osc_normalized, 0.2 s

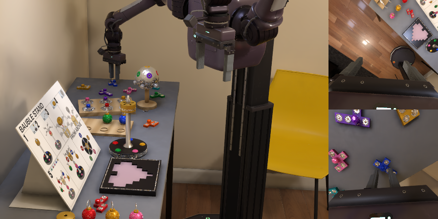R 135 -729 42, 0 0 -100, 38 -93 0, 26. L 433 462 456, 0 0 -100, 0 -100 0, 110. Base. Camera 1279 1577 899, -49 -79 -37, -85 52 2

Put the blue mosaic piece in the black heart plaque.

[0.006, 0.003, -0.006, 0.000, 0.000, 0.000, 0.53, 0.000, 0.000, 0.000, 0.000, 0.000, 0.000, -1.00, 0.000, 0.000, 0.000]
